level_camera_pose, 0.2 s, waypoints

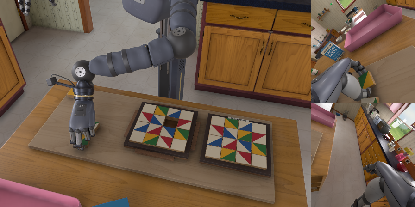R -463 490 1104, 0 100 0, -75 0 -66, 96, tips 15 -12 123, 21 106 124, 4 106 125, -13 107 122, -28 104 102. L -243 718 612, 0 100 0, 5 0 100, 42, tips 15 -17 125, 24 -74 126, 6 -74 126, -10 -40 66, -21 -39 60. Base. Camera 754, 0 68 74, 100 0 0
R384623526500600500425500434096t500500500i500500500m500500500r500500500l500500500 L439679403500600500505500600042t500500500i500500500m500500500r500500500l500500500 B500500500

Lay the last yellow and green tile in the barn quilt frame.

L439679403500600500505500600025t501478495i499510498m500510497r500500497l500500497
